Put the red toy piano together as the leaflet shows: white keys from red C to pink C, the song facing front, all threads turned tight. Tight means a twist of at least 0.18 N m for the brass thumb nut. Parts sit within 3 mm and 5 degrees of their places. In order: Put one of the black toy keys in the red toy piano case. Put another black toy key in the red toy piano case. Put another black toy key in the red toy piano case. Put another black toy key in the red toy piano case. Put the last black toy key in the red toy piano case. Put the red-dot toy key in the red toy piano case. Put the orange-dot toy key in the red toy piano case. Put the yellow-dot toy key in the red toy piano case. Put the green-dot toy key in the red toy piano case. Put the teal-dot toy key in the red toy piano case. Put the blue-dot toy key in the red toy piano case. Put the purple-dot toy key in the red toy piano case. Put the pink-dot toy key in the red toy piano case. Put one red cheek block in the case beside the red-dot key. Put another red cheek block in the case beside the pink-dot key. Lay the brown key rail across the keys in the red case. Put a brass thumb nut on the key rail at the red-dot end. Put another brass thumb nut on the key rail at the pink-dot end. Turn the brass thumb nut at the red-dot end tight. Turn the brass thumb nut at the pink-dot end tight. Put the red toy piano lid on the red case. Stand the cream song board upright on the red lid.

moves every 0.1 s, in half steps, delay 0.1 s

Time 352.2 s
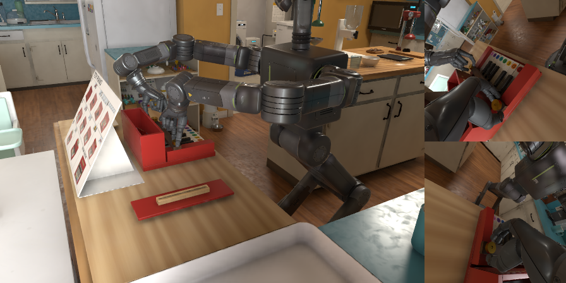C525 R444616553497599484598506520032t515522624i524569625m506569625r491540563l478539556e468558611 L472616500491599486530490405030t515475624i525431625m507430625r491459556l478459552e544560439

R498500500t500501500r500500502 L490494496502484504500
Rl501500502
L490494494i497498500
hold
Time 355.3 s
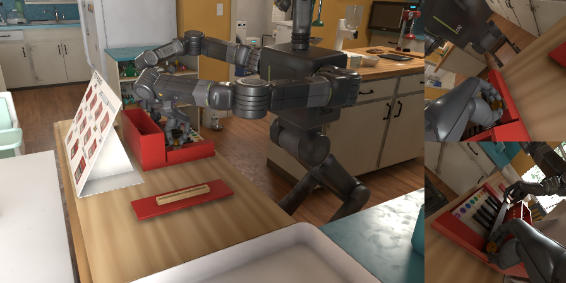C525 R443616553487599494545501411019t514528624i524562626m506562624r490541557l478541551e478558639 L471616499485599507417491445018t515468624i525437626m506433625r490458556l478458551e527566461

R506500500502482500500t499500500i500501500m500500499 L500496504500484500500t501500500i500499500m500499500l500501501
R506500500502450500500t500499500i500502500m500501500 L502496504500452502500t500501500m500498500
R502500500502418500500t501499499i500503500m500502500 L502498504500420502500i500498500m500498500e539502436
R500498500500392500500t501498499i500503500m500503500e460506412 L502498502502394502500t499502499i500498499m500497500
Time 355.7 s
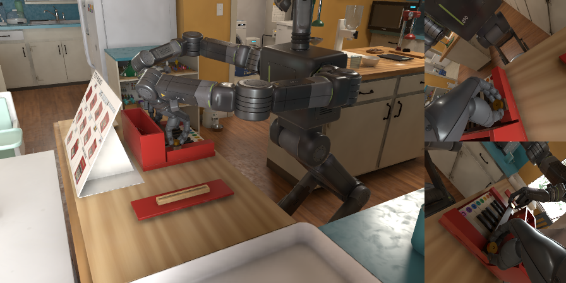C525 R444616553489599492563501423023t513526625i523564626m506563624r491541558l478541552e477558636 L470615500483599503430490429022t516470625i525435626m506432625r490459556l478459552e528567458

R500498500500380502500t501496500i500507500m500506501r499499502l500500502 L502498502502382502500t499506499i499494499m500496500r500500503l501501502
R500496500502380506500t501498500r499500504l500500503e467498395 L502498502502378502500t499507500m500498500r500501503l501502503e563480427
R502496500502384510500i500503499r499499503l501498505 L502496504502384502500t499504501i498496500m500501500r500501507l501501505
R502494502501396512500r500500502l500499503e487488431 L502496504502396502500i499500500
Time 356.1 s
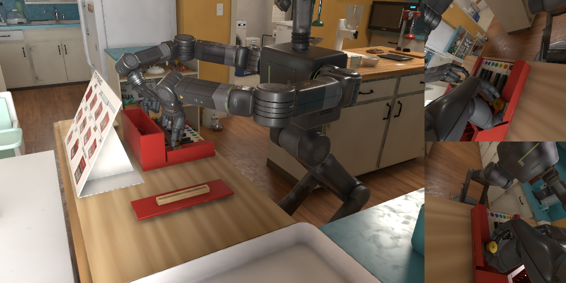C525 R444616553496599486600503491031t514523624i523570626m506568625r490541561l478541555e469559618 L470616500486598490503490401032t515476624i524430625m506428626r490460559l479461554e540565443

R502494502500420510500r500500502 L502496504502420502500l501501503
R500494502500456506500m500501500r500500502l500500502 L502498502502456502500r500500502l500500502
Rr500500502 Lr500500502l500500502
Rr500500502
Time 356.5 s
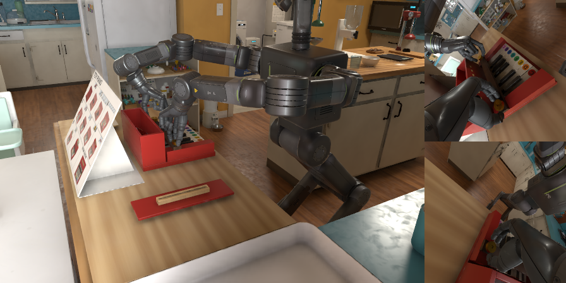C525 R444615553498599484592508537031t514523624i523570625m506569625r490540563l478540558e468558609 L470615500491598485547491412032t515476625i524430625m506430625r490460565l479461558e545557439

Rr500500502l501500501 L502498500
Rt501501500r500500502
Rl500499501
hold
R506496500 L504498500
hold
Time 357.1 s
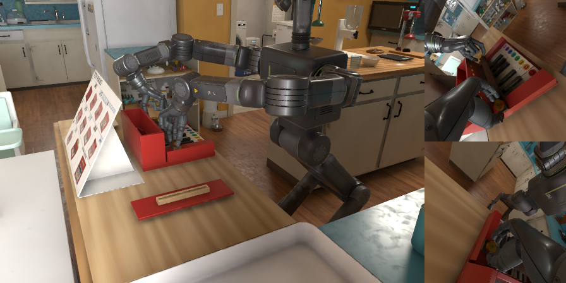C525 R444616553498599484592508537031t515524624i523570625m506570625r490540566l478539560e468558608 L470615500491598485547491412032t515476625i524430625m506430625r490460566l479461559e545557439

hold
hold
Rt500503500i500497500m500496500 Lt500494500i500503501m500505500
R502498500500506500500t500504500 L504498500500504498500t500493500i500504501
R502498500502526498500i500497500m500496500 L504498500500526498500t500494500i500505500m500506500e494510504
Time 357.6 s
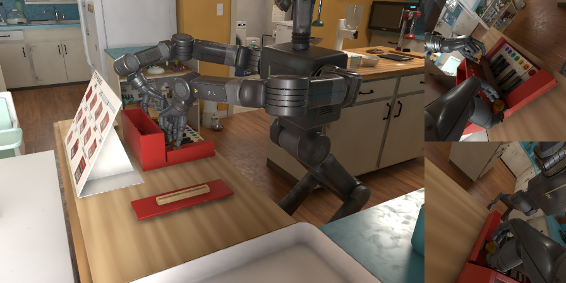C525 R444615553497599484592508537029t515525624i523569625m506569625r490540566l478539560e468557609 L470615500491598485547491412029t515475625i524430625m506431626r490460566l479461559e545557438

R502500500502550494500t500498500i500497500m500496500 L504498500500552500500t500498499i500503499m500501499
R502500500502574490500i500497500m500496500e506508536 L504498498500574500500t501490497i500506498m500504498r500499499l500500499
R502500500500588490500i500497500 L504498498500588500500t502480493i499510497m500509496r500500497l500500498
R504498500500594492500i500497500e519502571 L504498498500596500500t503470488i498515495m499514494l501500497
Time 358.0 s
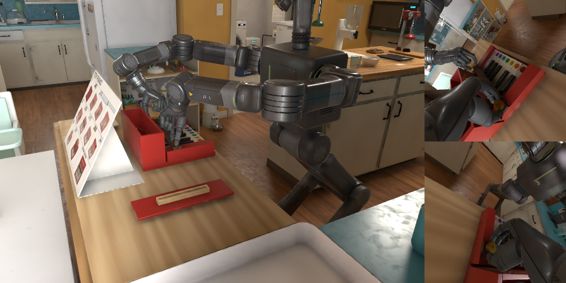C525 R444616553496599486600505508024t515525624i523565625m506563625r490540566l478539560e468559613 L471615500488599488518491402020t515470624i524434625m506435625r490460565l479461559e543562440

R506496498498596496500t501511498i500497499m500497498r500500499l501500499 L504498498500598500500t504464483i497519494m499518492r500500497
R506496498498596500500t502526492i499490497m500490495r500500497l501500497 L504496498500598500500t503465483i497518493r500500497l501499497e449508566
R506496498500594502500t504539483i498483493m499483491e534494579 L506498498500596500500t502466484r500500497
R508496498500586500500t507541480i497482492m499482491r500500497l501500497 L506498496498586500500t501469486i498516494m500515493r500500497l500500498
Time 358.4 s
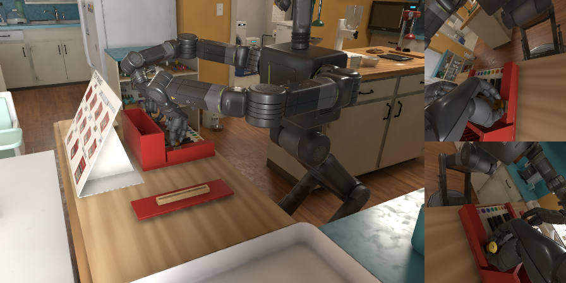C525 R444616553491599490583501444019t514528623i523562624m506561624r490540565l479539559e473559628 L470615500483599499454491412017t517468624i524436625m506437625r490460562l479461556e534567450

R510496498498570500500t508540480i497480492m499481491r500500497l501501497 L506496496498572500500t500472488i498514495m500512494r500500497l500500498
R510494498498542502500 L506496496498544500500t499475490i498512496m500510495l500499498
Rt510537483i497482493m499482492r500500497l500500498 Lt498478492i498510497m500509496r500499498l500499498
Rt511532487i496487495m499485494l500500498 Lt497480493m501508497
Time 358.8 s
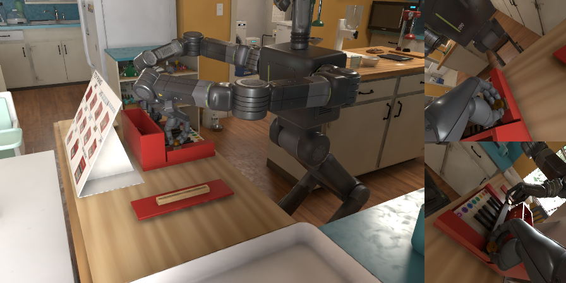C525 R443616553487599494547501412015t510530623i525560624m506560624r490540561l479540555e478558639 L470615500485599507418492444017t518469624i523436625m505437624r491460558l479460553e527567461

Rt510526491i496490497m499489496r500501497l500500498 Lt496481493i499510497m501507497r499499499l500499499
Rt510519494i497494498m499493497l500501498 Li499509497r499499499
Rt504510498i499496499m500496499r500500499l500500499 Lt498490497i500505499m500504498
Rt498501500i501499500m501500500r500499501l500500501 Lt500499500i499500500m499500500r501500500l500501500
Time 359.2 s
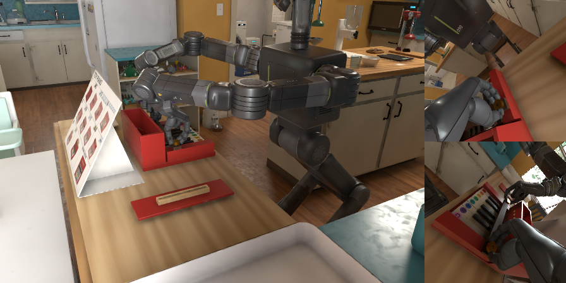C525 R443616553487599494546501411017t513528624i524562625m506560625r490541558l479540552e478558639 L470615500485599508417492445018t517469624i523435625m506437625r490459557l478459551e527567461

R508498500502480500500t498500499i501500499m501501499 L506498498498482502500t500501500i500499500m499499500r501501501
R506498502502448500500t499500499i501501499m500501499e478500461 L506498498498450502500t500501500i500498500m500499500e520498461
R502498502502414500500t500500499i501502499m500501499r500500501 L504500500498418502500t500501500i500497500m500498500
R500498500502392500500t500499500i501503501m500502500e458504408 L502498500500392500500t501501500i500497500m500497500e551494424
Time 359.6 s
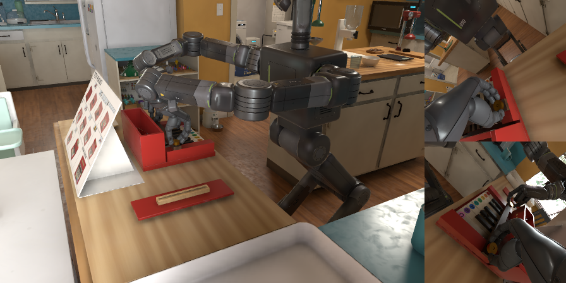C525 R444616553488599493559501419021t511525624i525562624m507562625r491540559l479540553e477558636 L471615500484599504426491434023t517472625i523434625m505435625r491460557l478460551e529567458

R500500500502380502500t501496500i500506501m500507500r500500502l500500502 L502498502502380502500t500505500i500496500m500495500r500500503l501501502
R500496500502380504500t503497501i499505501m500508501l500500503e467498397 L502496502502378502500t499504500i500498500m501497500r499501504l501501505e557476433
R502496500502386508500t503499501m500505501r500500502l500500503 L502496504502384502500t498503500m501498500
R502494500501398512500i499502500r500500502l500500503e487488431 L500494504502396502500i501500500r499499504e539450468
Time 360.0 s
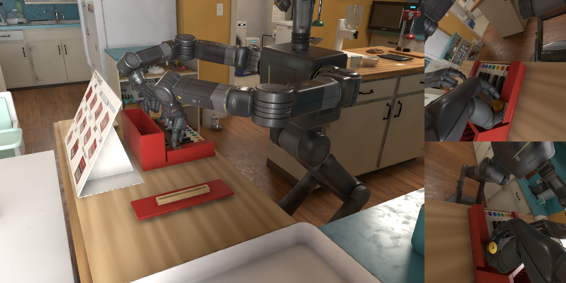C525 R444616553495599486599503484030t513523624i525567625m507568625r491540561l478540555e469559618 L471616500486599491494490401031t517476625i523430625m505431625r491460560l479461554e540564443

R502496502500424510500r500500502 L500498504502424502500r500499504l500500502
R500496502500458506500t501501500r500500502l500500502 L502496504502458502500t499500500
Rr500500502 L502498502r500500502l500500502
Rr500500502 Ll500500502
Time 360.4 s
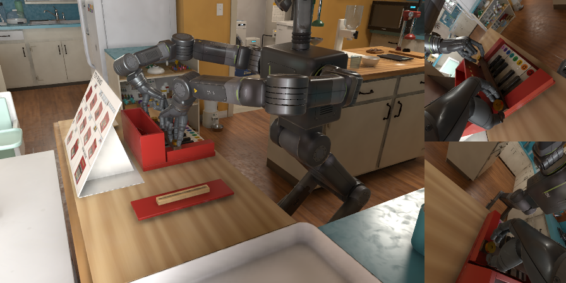C525 R444615553497599484593508537032t515523625i524569625m507570626r491540563l478540558e468557609 L471615501491599486546491412032t516477625i524430625m506430625r490460565l479461557e545556439

Lr500500501
Rt500503500i500499501m499497500r499501502l501499501 Lt500497500i500502500m500502500
Rt500506500i500497501m499494500 Lt500494500i500504500m500505500
R502496500500506500500i500496500 L504498498500504500500t500494500i500504500
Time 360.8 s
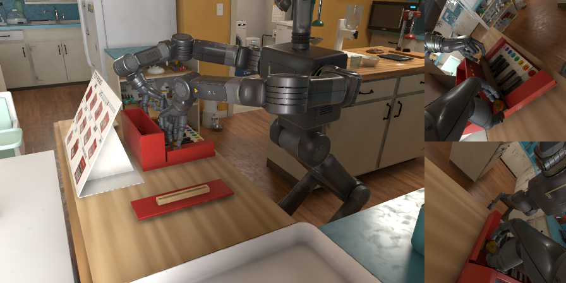C525 R444616553497599484592508537030t515524624i524569625m507569626r490540565l478539559e468557608 L471615501491599486547491412031t515476625i524430625m506431625r490460566l479461559e545556439

R502498500502526498500t500505500i500494500m500495500 L504498498500524500500t500495500i500505500m500505500
R504498500502548494500t501509498i499495499m500496499r500500499l500500499 L504498498500550500500i500505500
R504500500502572490500t502523492i498490496m500491495r500500497l500500498e506506534 L504500498500574500500t501486495i499506498m500507497r500500499l500500499e473538519
R504500498500586490500t505534485i497485494m499486493l501500497 L504500496498588500500t503471487i498513495m499513493r500500497l501500497
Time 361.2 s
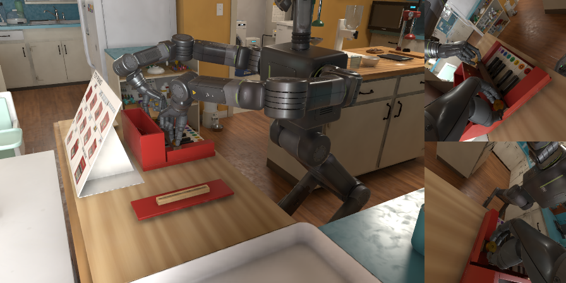C525 R444616553497599485597507522020t514528625i524564626m506563625r490540566l479539560e468558610 L471615500489599487532491406021t515471625i524435626m506435626r490460566l479461559e544560439

R506498500500594492500t506530487i498487495m500489495r500500497 L506498498498596500500t503468485i497515494m499515492
R508496500498596496500t508531487i498483495m500488495r500500497l501501497e524502581 L508496498500598500500t500470486i497517494r500500497l501499497
R510496500498596500500r500500497e530492583 L508496498500598500500t497469485i497519493m501516493r500500497
R512496499498596502500t509528488i497485495m499489495r500500497l500500498e536494584 L508496498500598500500t495469485i497520493l500500498
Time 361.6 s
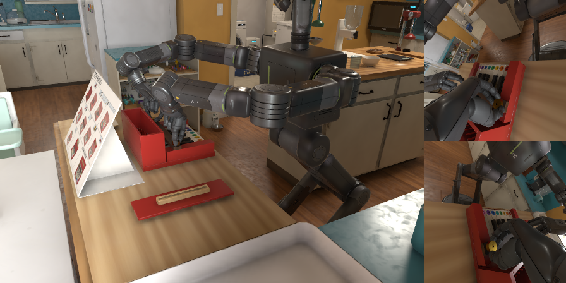C525 R443616553493599488592501461015t511532623i524563625m506560624r490540562l479539556e471559623 L470616500484599496471491405015t522466623i524434625m504437624r490460563l479460556e537566446

R510496498498588500500t510524491i497489496m499491496r500501497l500500498e531496567 L508496498498588500500t494470486i497519493r500500497l500500498
R510496498498574500500t511518494i498492497m500494498l500500498e528496553 L506496498498574500500t492472487i497516494m501514493l500500498
R508496496500546500500t512515496i499495498m500496499r500501497l500501498 L504496496498546500500t489475490i498512496m501511495r500499497l500499498
Rt513513497i499496499m500497499l500501498 L502496498498520500500t488478491i499508498l500499498
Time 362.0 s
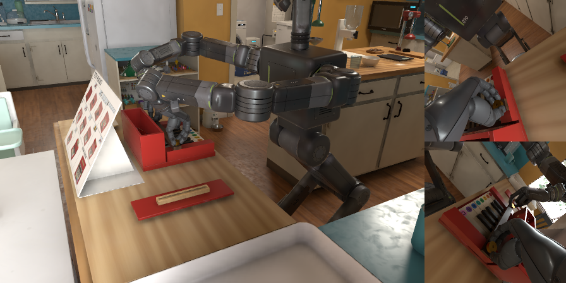C525 R443616553487599494553501415015t509531623i524562625m506561624r490541559l479540553e477558637 L471615500484599506422491438014t523466623i523438624m504437625r490460559l479460553e528567459

R508496498500504500500t513511497i499497499m500498499r500501498 Lt488480492i500506499m501511495r500499498
Rt512511498m500499500l500501499 Lt488482493i500505499m501510496l500499499
Rt511513497m500499499r500501499l500501499 Lt488485494i499504499m501510496r499499499
Rt506507499i499498500m500499500 Lt494491497i499503499m501506498r500499500
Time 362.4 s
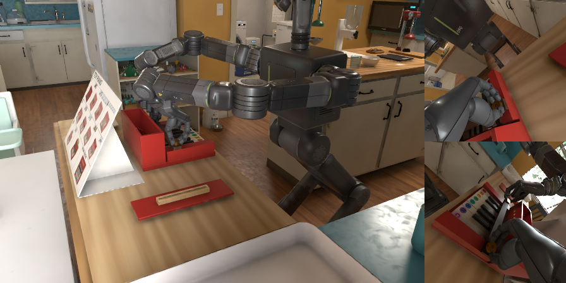C525 R443616553487599495546501411018t510529624i524562625m506561624r490542557l478541551e478557639 L471615499486599507417492445014t519466623i524439625m505435625r490459557l478459551e527566461

R510498500500498500500t500501500i500499500r500499500l500499500 Lt503499500i500501500m500501500r500500501l500501500
R508498500500488498500t500499500i500501500m500501500r500499501l500499501 L502506502500488500500t506504501i500499500m499499500
R506498500502466496500t500499500i500502500 L502506502498466496500t506504501m499498500r500501500
R502498498506444494500t501499499i500503500m500502499 L500508498498444492500t504504501i500498500m499497500e513504475
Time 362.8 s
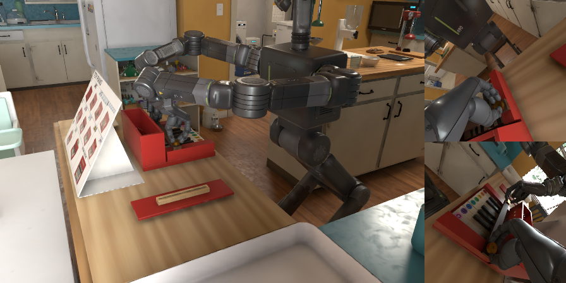C525 R444616553487599494548501412020t509527624i524562625m506562625r490541556l478541551e478558638 L471614500485599507418491444014t516465623i524438625m506435626r490458557l478459551e527566461

R500500496508426494500t501499499i500503500m500502499 L500508496497426488500t504504501i500497500m500497500e520502463
R498498496510416494500t503497500i500504500m500506500r500500502l501499502 L500510496497414486500t503510501i500494500m500496500r500500502l500500502e530504453
R500500496512412493500t504497501i500504501r500499504l501498503 L502510496501410486500t502513502i500496500m501498500r500501504l501501503e534508446
R500496496512416495500t504499501m500504501l501499505 L502510494503414486500t503514502i500497500l501502504e538506448
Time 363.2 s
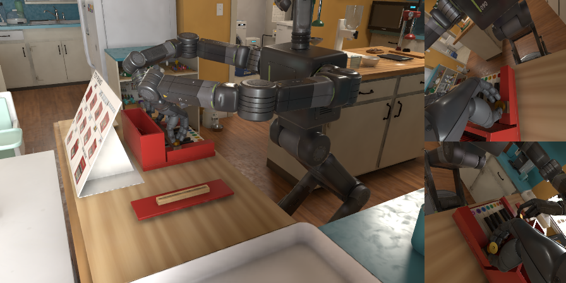C525 R444616553495600494583501444026t511525624i524566625m506565624r490541558l478540552e472559625 L471614501491600500450495413019t515467622i524434625m505431626r490459558l478459552e531566454

R502498496510426496500i500502500r500499506 L502510494505422488500t502513502r500500506l501501505e538504452
R502496500508446498500l501499503 L500500498504442494500t499502501
R504498502506472500500r500501503l500500502 L502496502502470498500t498497500l500500503
R502496502r500500502l500500502 Lt498495500r500500502l500500502
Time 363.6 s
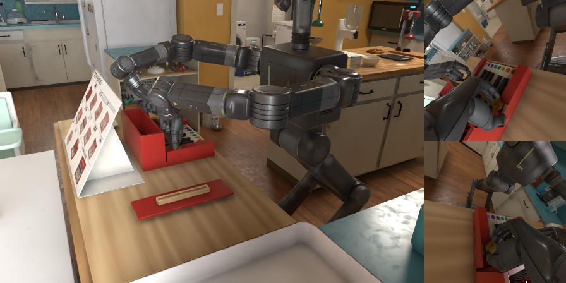C525 R444616552500600499600500491031t514523625i524569625m506569625r490540564l479539557e468559608 L471616500499600499500499400036t517481625i524431625m506430626r490460564l479461557e538567445

Rr500500501
R502498500500500500500
hold
hold
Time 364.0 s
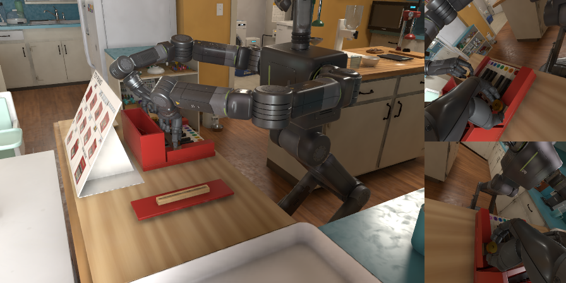C525 R444616553500600500600500495031t514524625i524570625m506569625r490540566l479539559e467559607 L471616500500600500504500400031t515476625i524431625m506430626r490460566l479461559e539566444

hold
Rt501506500i500496500m500495500 Lt500494500i500504501m500506500
R502498500 Li500509501
R502498500500502502500t500506500i500496500m500495500 Lt500494500i500505500m500506500
R502498500500504502500t500500499i500495500m500495500 L502498500500504500500t500495499i500505499m500501499
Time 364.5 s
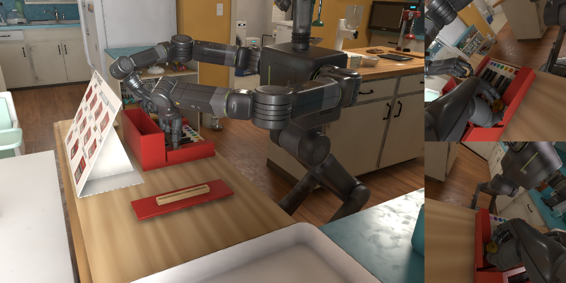C525 R444616553500600500600500495025t515526625i524567625m506566625r490540566l479539559e467559607 L471616500500600500504500400023t515472625i524435626m506434626r490460566l479461559e539566444

R504496500500510500500 L504498498500512500500t501484495i498509497m500508496r500500499l500500499
R504496500500520500500t501509498m500498499 L504498498500520500500t503469487i497517494m500515493r500500497l500500497
R502498500500530500500t503528491i498491496m500491495r500501498l500501498 L502498500500528500500t505462481i496521491m499520490l501500497
R502496500500536500500t505541482i497483493m499484491r500500497l501500497e505496526 L502498500500536500500t504463481i497522491r500500497
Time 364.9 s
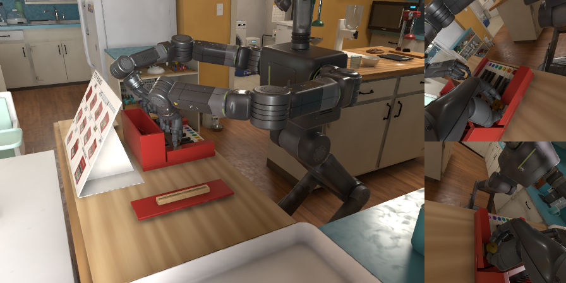C525 R444616553500600501599501488020t514527624i524563626m506562625r490540566l479539559e468559609 L471616500500600500497500400017t516468624i524437626m506436625r490460565l479461558e537567446

R504496498498538500500t507543477i497480491m499481489l501501497 L504498500500540500500i497523491m500519491r500500497l501499498
R506496500498540500500t509543478i497479491m499482491r500500497l501501498 L504496500500540500500t501465482i497522491m501517492l501499498
R508496500500540500500t510541479r500500497l500500498 L504496500500540500500t500468485i496520492m501517493r499500497l500500498
R508496500500540500500t511539481i495481492m501485493l500500498 L504496500500540500500t497471488i497517494m501515494r499500497l500500498e472494545
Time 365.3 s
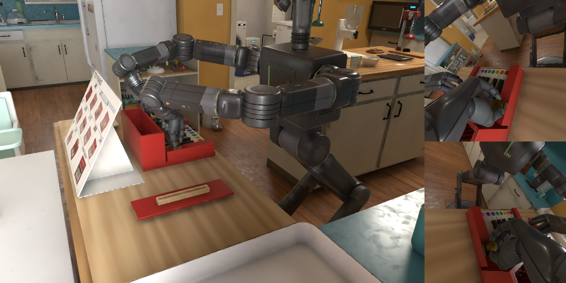C525 R443616553500600500593500463013t511532623i526562625m504559623r491540562l479540556e469558615 L470616500500600500471500404015t520467624i524437625m504438625r491460561l479460555e532568452

R508494500500534500500t511534485i494484494m503491496r499500497l500500498 L506496500500534500500t495475489i497516494m502512494l500500498
R510494500500528500500t512528488i494486495m503493497l500501498 L506496500498528500500t493478491i497514495m502510495r500499497l500499498
R510496500500518500500t512522492i495488496m501495498r500501497l500501498 L508498498498518500500t490482493i497512496m502508496
Rt512518494i497490497m501497499r500501498l500501498 Lt489483494l500499499
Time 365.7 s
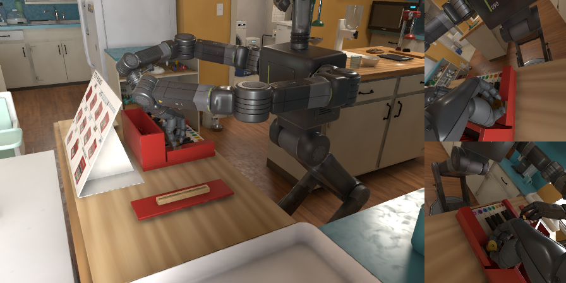C525 R443616552499600500581501442012t509533623i525563625m505557623r490540559l479540553e470559622 L470616500500600500449500414014t522467624i524437625m504438625r490460558l479460552e528567459

Rt512516495i499492497m500499499r500501498 Lr500499499l500499499
Rt512515496i499493498m501500500r500501499l500501499 L502498500t491480492i498512496m501512495
Rt512514496 Lt491477491i498513496m500513495r500498499
Rt512519494i498490497m500498499r500502499 Lt491476490i498514495m500514494
Rt506510498i499495499m500499500r500501500 Lt495488496i499507498m500507497r500499500
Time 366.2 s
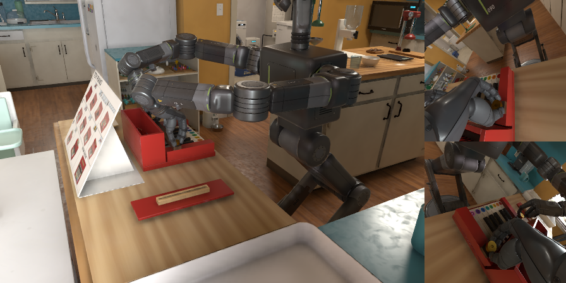C525 R443616552499600500579501439015t511530624i523563625m506558624r490542556l478542551e471559623 L471616500500600500447500415015t520467624i524438625m505436625r490457556l478459551e528567460

Rt499500500i501500500m499500500r500499500 Lt500501500i499500500m501500500r500501500
Rt500499500i500501500m500501500 Lt500501500i500499500m500499500
Rt501499500i500502500m500502500 Lt499502500i500498500m500498500r500501500
Rt502499500i500503500m500503500 Lt499502500i500498500m500498500
R504498502t502499500i500503500m500503500 Lt499502500i500497500m500498500
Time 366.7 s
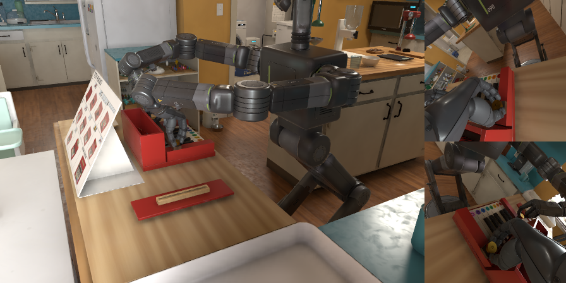C525 R444616552499600500579500439019t508527624i523564625m506560624r490541556l478542551e471559623 L471616500500600500447500415020t521470624i524436626m506435626r490458556l478459551e527567460

Rt504494500i500508500m500510500r500499502l500499501 Lt497508500i500493500m500494500r500501504l500501503
Rt506494500i500506500m500509501r500499506l501497503 Lt496507500m500495500
Rt505496500i500503500r500500505l501497504 Lt496505500r500501507l501502504
Rt502499500r500500503l500499505 Lt497501500m501499500l501501504
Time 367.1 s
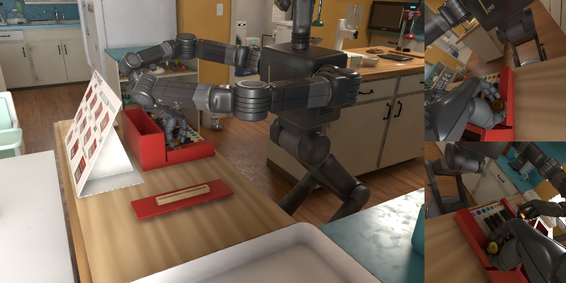C525 R444616553500600500579500439032t512522624i523571625m506569624r491540559l478541552e471559623 L471616500500600500446500416032t519476624i524430626m506429625r490459559l478459553e527568461

Rt501501500r500500502l500500504 Lr500500504l500500503
Rr500500502 Lt499500500l500500503
Rl500500502 Lr500500502
Rr500500502l500500502
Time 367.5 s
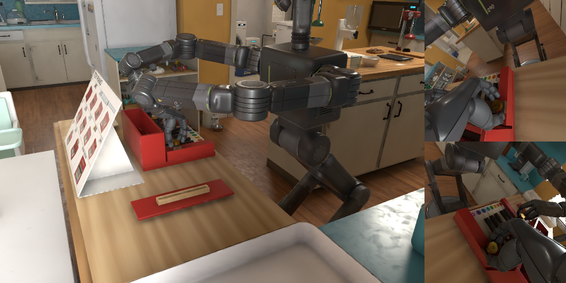C525 R444616553500600500579500439034t515522624i523571625m506571625r491540564l479539558e471559623 L471616500500600500446500416034t516477624i524428626m507428626r490460565l479461558e527568461

R504492500e500494498 L504492500l500500501
R504486500r499500502e500488496 L504486498
R502474500 L504474498
R502464500 L502464500
R502456500500504500500 L506464496502494500500
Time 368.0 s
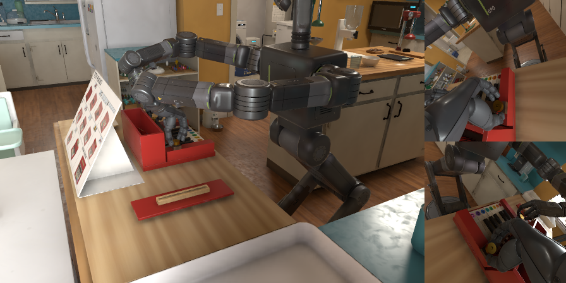C525 R444614553500600500579500439034t515522624i523571625m506571625r490540566l478539560e471557623 L471614500500600500446500416034t516477624i524428626m507428626r490460566l478461559e528566460

R500452500500512500500 L509472486502480500500
R488448505500526500500 L518482463502464500500
R472444509500542500500 L527488441504450500500e556498413
R457450518500554500500e515480525 L534492418506444500500e574500403
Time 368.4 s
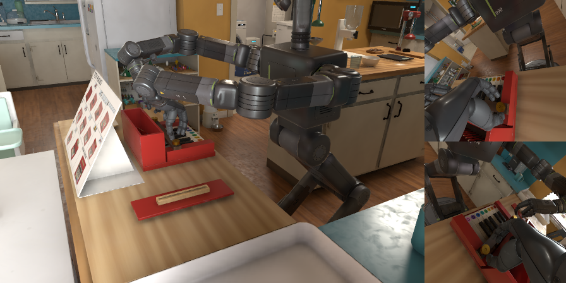C525 R443605553500600500574500432034t515522624i523571625m506571625r490540566l478539560e472554624 L472608497500600500458500409034t516477624i524428626m507428626r490460566l478461559e531564454

R447466522500558500500e513484525 L536496404506442500500e588502404
R437482527500558502500e511494522 L533502396506442500500e590506416
R433498531500558502500e507502518 L529508393506442500500e589510428
R429506533500558500500e507504516 L523512389506442500500e585512440
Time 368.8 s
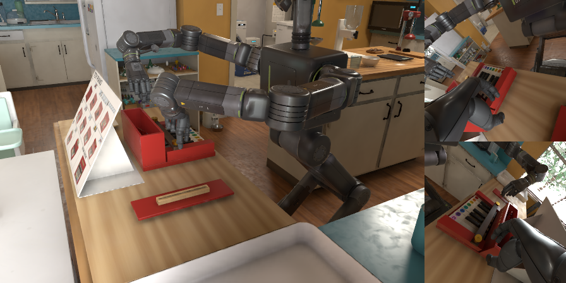C525 R432598557500600500542500409034t515522624i523571625m506571625r490540566l478539560e475551630 L478608479499600504497504400034t516477624i524428626m507428626r490460566l478461559e548565435

R429512533500558500500e505504514 L519518385506444500500e582514450
R429516533500558502500e505506512 L515526385504450502500e568516463
R432522535500558502500e504506510 L509536389502460502500e549520476
R430526537500558502500e504506504 L502544408502472502500e526522489
